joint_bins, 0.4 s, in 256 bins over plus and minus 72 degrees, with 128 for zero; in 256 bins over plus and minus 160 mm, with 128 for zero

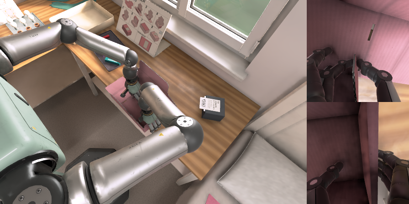R joints 84 20 -117 94 -64 -10 -102, 483 -104 802, 3 -5 -100, -6 -100 5, 67, tips 0 -41 144, 23 43 147, 0 44 147, -23 43 147. L joints 76 18 -103 78 -71 -10 68, 537 94 800, 0 1 -100, -15 99 1, 0, tips 0 5 144, 23 -62 146, 0 -12 143, -23 -64 146. Torso joints 778. Base. Camera 227 -364 1696, 36 33 -87, 72 -69 3

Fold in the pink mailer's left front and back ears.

128 128 128 128 128 128 128 161 128 126 128 128 128 128 128 128 128 128 128 128 133 130 129 134 125 130 132 10 128 132 128 128 124 128 128 123 129 128 124 128 129 128 128 128
